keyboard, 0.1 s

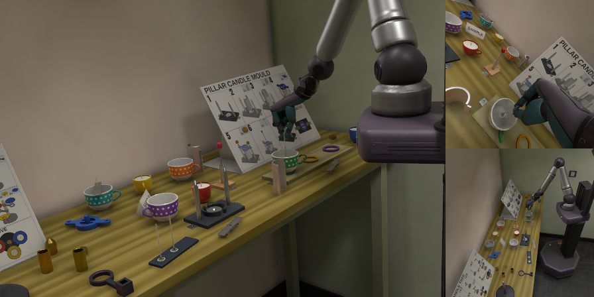R 143 451 1573, -5 100 1, -89 -5 45, 0, tips 15 38 124, 17 51 125, 6 43 72, -10 40 65, -21 40 58. Base. Camera 590, -3 29 96, 99 10 0

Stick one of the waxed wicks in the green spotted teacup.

> f2
